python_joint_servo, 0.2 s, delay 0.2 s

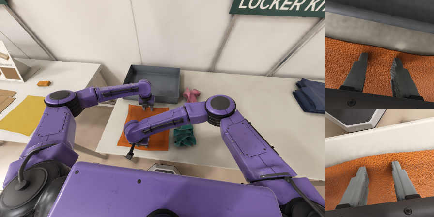R joints 83 -11 70 95 -74 -86 133, 273 145 842, 0 0 -100, -1 100 0, 41. L joints 78 38 81 90 -73 -89 -98, 520 159 841, -1 0 -100, 2 -100 0, 40. Torso joints 784. Base. Head 7 57. Camera 119 9 1487, 54 7 -84, 12 -99 0
right.servo_j([1.447, -0.188, 1.228, 1.661, -1.285, -1.507, 2.322])
right.gripper.move(0.041)
left.servo_j([1.368, 0.663, 1.417, 1.576, -1.280, -1.549, -1.718])
left.gripper.move(0.040)
torso.move(0.784)
base.move(0.000, 0.000, 0.000)
head.move(0.121, 0.999)

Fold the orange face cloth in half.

right.servo_j([1.436, -0.195, 1.210, 1.649, -1.309, -1.488, 2.317])
right.gripper.move(0.040)
left.servo_j([1.355, 0.658, 1.409, 1.565, -1.297, -1.527, -1.730])
head.move(0.120, 0.999)
